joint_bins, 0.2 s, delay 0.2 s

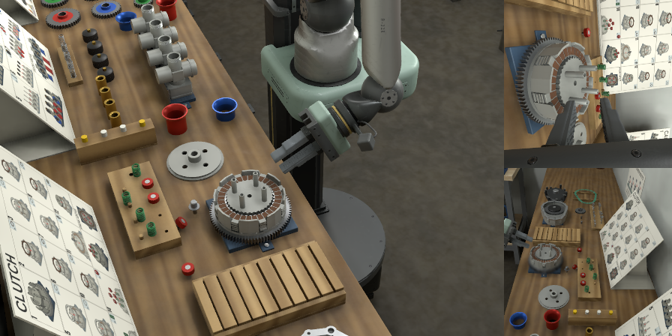R joints 5 23 -3 139 -88 62 70, 368 -244 119, 0 -90 -44, 0 -44 90, 28. Torso joints 484. Base. Camera 1284 -608 1024, -69 23 -68, 36 93 -5

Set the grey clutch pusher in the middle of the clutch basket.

159 122 119 112 174 87 50 65 128 128 128 128
